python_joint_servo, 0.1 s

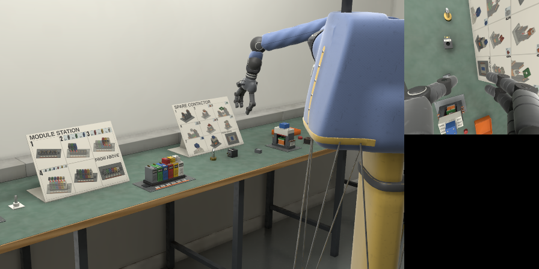R joints 66 112 -82 112 -63 -9 148, 386 -864 252, 19 -19 -96, 52 -82 26, 60, tips 0 -42 177, 15 41 178, -15 41 178. Torso joints 885. Base. Camera 492 2041 853, 4 -97 -25, -100 -4 1
arm.servo_j([1.152, 1.953, -1.436, 1.962, -1.091, -0.162, 2.585])
arm.gripper.move(0.060)
arm.move_thumb(0.000, -0.042, 0.177)
arm.move_index(0.015, 0.041, 0.178)
arm.move_middle(-0.015, 0.041, 0.178)
torso.move(0.885)
base.move(0.000, 0.000, 0.000)

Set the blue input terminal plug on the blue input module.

arm.servo_j([1.148, 1.967, -1.444, 1.957, -1.080, -0.165, 2.584])
arm.gripper.move(0.061)
